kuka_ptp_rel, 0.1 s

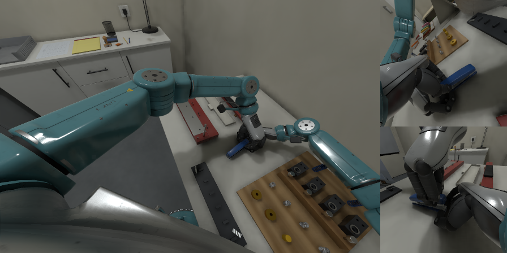R joints 59 34 -58 72 111 -68 -24, 489 -103 -3, -57 42 -71, 59 81 0, 9, tips 19 30 107, 18 62 108, 7 45 63. L joints 92 -5 -96 52 123 -70 -80, 481 -100 40, -1 0 -100, 60 80 0, 4, tips 16 -34 124, 16 -61 125, 6 -45 64. Torso joints 223. Base. Camera 173 24 488, 56 20 -80, 33 -94 0

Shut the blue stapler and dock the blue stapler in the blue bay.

R: GRIP(0.0)
L: GRIP(0.0)
